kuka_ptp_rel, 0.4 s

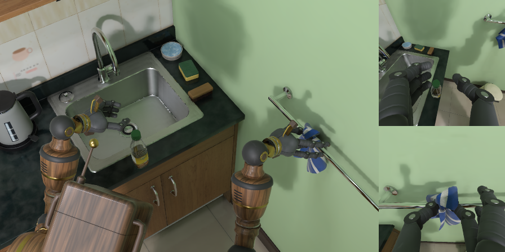R joints 41 10 105 -29 -86 114, 705 -433 567, 70 -62 -36, -66 -75 0, 0, tips 0 -8 146, 23 78 145, 0 8 149, -23 77 145. L joints 38 14 111 43 -91 76, 681 183 538, 71 -50 -50, -58 -81 0, 42, tips 0 31 145, 23 -29 146, 0 -29 147, -23 -29 147. Torso joints 771. Camera -313 -319 1884, 59 15 -79, 22 -98 -3

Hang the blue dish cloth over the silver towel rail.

R: PTP_REL {A1 -8.92, A2 -3.77, A3 5.01, A4 -7.84, A5 10.03, A6 2.67}
L: GRIP(42.5)
